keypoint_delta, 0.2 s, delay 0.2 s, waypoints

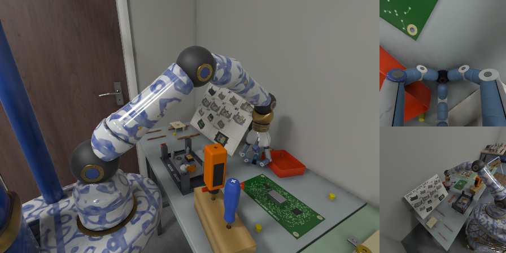R 264 434 620, 0 100 1, -56 -1 83, 19, tips 0 -17 133, 15 9 133, -15 9 133. Base. Camera 437, 0 40 92, 100 0 0

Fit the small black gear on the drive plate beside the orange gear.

R500500501493500506504501490t500505500i496498500m504499500 B499500500
